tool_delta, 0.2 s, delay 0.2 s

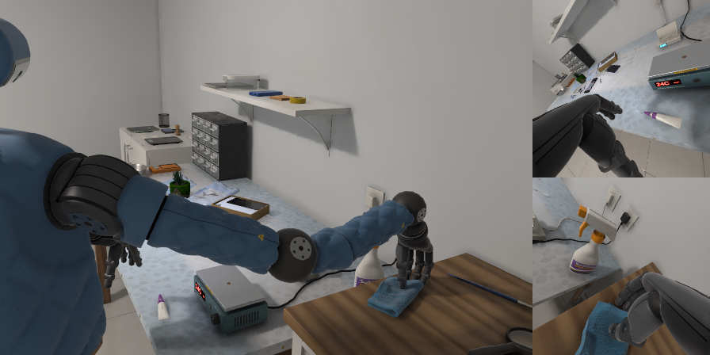R 348 522 905, -3 99 -12, 61 12 78, 32, tips 17 22 123, 26 70 125, 6 71 125, -15 71 121. L -352 567 982, 0 100 0, -28 0 -96, 96, tips 17 13 122, 29 -106 123, 6 -107 125, -18 -107 121. Camera 692, 1 30 96, 100 -3 0

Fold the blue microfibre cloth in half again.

R500497505501500500488t500506500i499494500m500493500r501491500 L500500500500500500500
